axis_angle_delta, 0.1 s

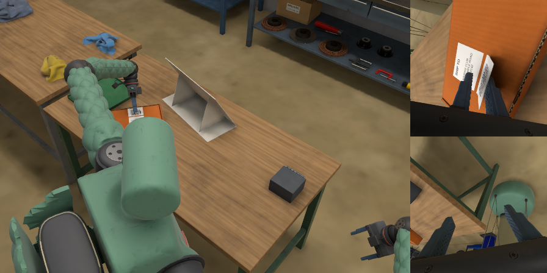R 776 -171 956, -29 42 -86, -19 -91 -38, 80. L 359 965 887, -20 -64 -74, 21 71 -67, 20. Base. Camera -70 -545 2251, 34 61 -71, 88 -48 1

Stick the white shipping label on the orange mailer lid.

right position: 0.0 0.0 0.0; rotation: 0.98 0.22 0.01 0.1
left position: 0.2 0.7 0.3
base: 0.0 0.0 0.0
